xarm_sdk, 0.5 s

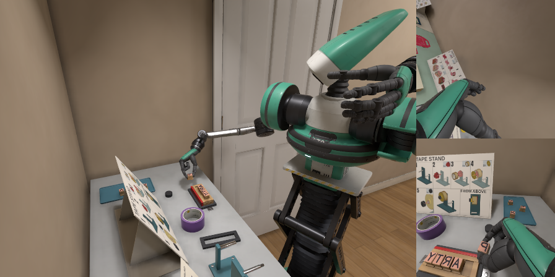R 226 -545 86, 30 53 -79, 88 -48 1, 10, tips 15 29 124, 15 63 125, 7 45 62, -11 42 56, -22 42 51. L 426 130 635, 54 -84 -9, -82 -55 18, 96, tips 15 12 123, 21 -106 124, 4 -106 125, -13 -107 122, -28 -104 102. Base. Camera 929 277 718, -66 -65 -38, -70 72 -1
right.set_servo_cartesian([226.0, -544.5, 86.0, 179.5, -37.6, 61.8])
right.set_gripper_position(87)
right.move_thumb(15.0, 29.2, 123.9)
right.move_index(15.2, 62.7, 125.4)
right.move_middle(6.8, 45.2, 62.4)
right.move_ring(-10.5, 42.5, 55.9)
right.move_little(-22.1, 41.9, 50.9)
left.set_servo_cartesian([426.2, 130.1, 634.6, 114.9, -78.2, 8.5])
left.set_gripper_position(850)
left.move_thumb(15.1, 12.0, 123.1)
left.move_index(21.1, -105.6, 124.2)
left.move_middle(4.0, -106.2, 125.3)
left.move_ring(-12.6, -106.9, 121.5)
left.move_little(-28.1, -104.4, 102.2)
base.move(0.0, 0.0, 0.0)

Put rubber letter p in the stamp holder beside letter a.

right.set_servo_cartesian([208.0, -516.1, 65.6, 179.9, -37.8, 71.4])
right.set_gripper_position(0)
right.move_thumb(16.7, 45.2, 119.3)
right.move_index(18.1, 46.1, 119.8)
right.move_middle(6.8, 45.3, 62.4)
right.move_ring(-10.3, 42.4, 56.0)
right.move_little(-21.5, 41.4, 51.2)
left.set_servo_cartesian([426.3, 130.0, 634.5, 115.0, -78.2, 8.5])
base.move(0.1, 0.2, 0.0)
